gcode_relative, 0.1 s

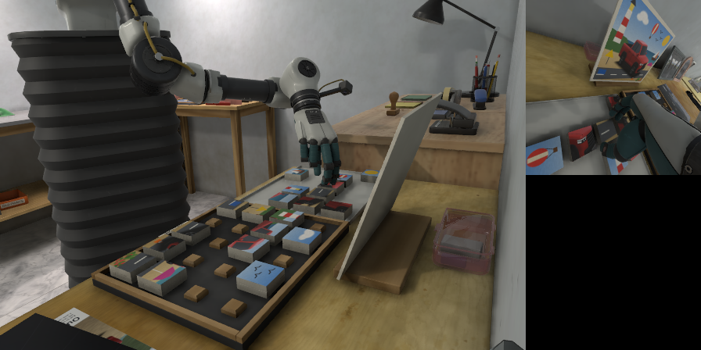R 335 -487 59, 0 1 -100, -27 -96 0, 51, tips 15 14 124, 23 80 126, 6 79 125, -10 40 66, -21 39 60. Base. Camera -110 -1094 292, 43 86 -29, 89 -46 -5

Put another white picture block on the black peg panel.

G91 G1 X26.2 Y5.0 Z-1.1 A0.0 B0.0 C6.8 S50.8
